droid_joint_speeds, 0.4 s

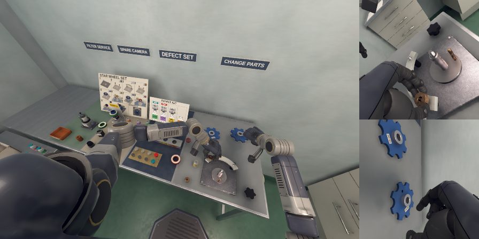R joints 47 32 -57 88 26 -57 -47, 602 -245 992, 42 -38 -83, 67 74 0, 24, tips 15 20 124, 16 73 126, 6 44 74, -10 40 66, -21 39 59. L joints 24 59 -91 79 83 -53 -41, 446 -43 951, 1 -1 -100, -2 100 -1, 16, tips 16 -32 124, 24 -62 125, 6 -64 124, -10 -40 59, -21 -40 53. Torso joints 714. Base. Camera 110 24 1575, 65 21 -73, 31 -95 0

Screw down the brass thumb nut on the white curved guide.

[0.00, 0.00, 0.00, 0.00, 0.00, 0.00, 0.00, 0.75, 0.000, 0.000, 0.000, 0.000, 0.000, 0.000, 0.000, 0.000, 0.000, 0.000, 0.000, 0.000, 0.000, 0.000, 0.000, -0.84, 0.25, 0.31, -1.23, 0.82, -1.23, -2.28, 0.99, -0.003, 0.000, 0.000, 0.000, 0.000, 0.000, 0.000, 0.000, 0.000, -0.002, -0.004, -0.005, -0.003, -0.002, -0.007, 0.001, 0.000, 0.000, 0.000]
